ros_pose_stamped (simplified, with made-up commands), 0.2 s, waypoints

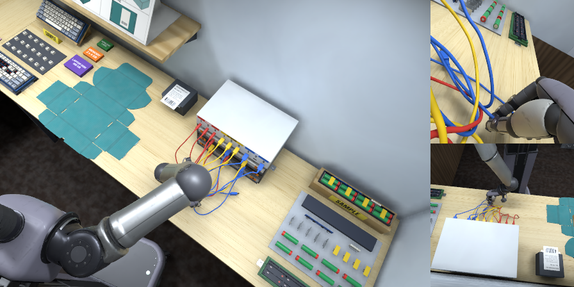R 377 -304 41, 29 -18 -94, -54 -84 0, 0, tips 13 36 106, 14 44 106, 5 37 63, -8 34 55. Base. Camera 81 -424 1130, 44 12 -89, 36 -93 5
pose: {position: {x: 0.3770, y: -0.3044, z: 0.0413}, orientation: {x: 0.946, y: -0.276, z: 0.166, w: 0.047}}
gripper: {position: 0.0000}
thumb: {thumb_x: 0.0126, thumb_y: 0.0356, thumb_z: 0.1055}
index: {index_x: 0.0143, index_y: 0.0445, index_z: 0.1059}
middle: {middle_x: 0.0055, middle_y: 0.0366, middle_z: 0.0625}
ring: {ring_x: -0.0082, ring_y: 0.0341, ring_z: 0.0554}
base: {forward: 0.0000, left: 0.0000, turn_left: 0.000}

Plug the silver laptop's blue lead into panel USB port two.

pose: {position: {x: 0.3753, y: -0.3032, z: 0.0465}, orientation: {x: 0.950, y: -0.259, z: 0.166, w: 0.044}}
gripper: {position: 0.0009}
thumb: {thumb_x: 0.0136, thumb_y: 0.0466, thumb_z: 0.1025}
index: {index_x: 0.0153, index_y: 0.0345, index_z: 0.1028}
middle: {middle_x: 0.0055, middle_y: 0.0366, middle_z: 0.0605}
ring: {ring_x: -0.0082, ring_y: 0.0342, ring_z: 0.0544}
base: {forward: 0.0004, left: -0.0001, turn_left: 0.001}
